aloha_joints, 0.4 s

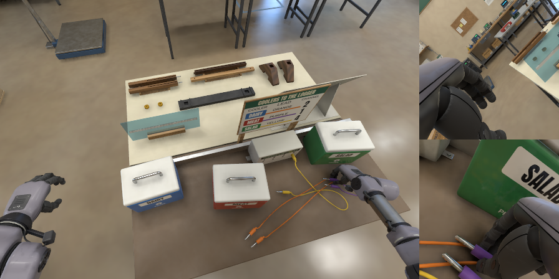R joints -11 48 65 63 -29 -7, 345 -659 795, -1 6 -100, 95 -31 -3, 9, tips 14 33 125, 21 58 126, 5 56 126, -11 40 61, -27 37 56. L joints -12 46 126 20 -50 20, 490 394 1075, 38 8 -92, -92 17 -36, 40, tips 15 -19 124, 23 -75 126, 5 -74 125, -13 -75 122, -34 -75 110. Torso joints 563. Base. Head -15 60. Camera 224 -17 1659, 48 -13 -87, -26 -97 0
[-0.214, 0.796, 2.194, 0.350, -0.864, 0.355, 0.42, 0.015, -0.019, 0.124, 0.023, -0.075, 0.126, 0.005, -0.074, 0.125, -0.013, -0.075, 0.122, -0.034, -0.075, 0.110, -0.192, 0.841, 1.140, 1.099, -0.498, -0.127, 0.09, 0.014, 0.033, 0.125, 0.021, 0.058, 0.126, 0.005, 0.056, 0.126, -0.011, 0.040, 0.061, -0.027, 0.037, 0.056, 0.563, 0.000, 0.000, 0.000, -0.261, 1.048]

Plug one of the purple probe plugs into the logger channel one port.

[-0.214, 0.796, 2.194, 0.350, -0.865, 0.356, 0.42, 0.015, -0.019, 0.124, 0.023, -0.074, 0.126, 0.005, -0.074, 0.125, -0.014, -0.074, 0.122, -0.034, -0.075, 0.110, -0.274, 0.907, 1.245, 1.069, -0.495, 0.005, 0.00, 0.016, 0.052, 0.119, 0.020, 0.048, 0.123, 0.005, 0.048, 0.122, -0.011, 0.041, 0.057, -0.027, 0.037, 0.054, 0.563, 0.000, 0.000, 0.000, -0.261, 1.048]
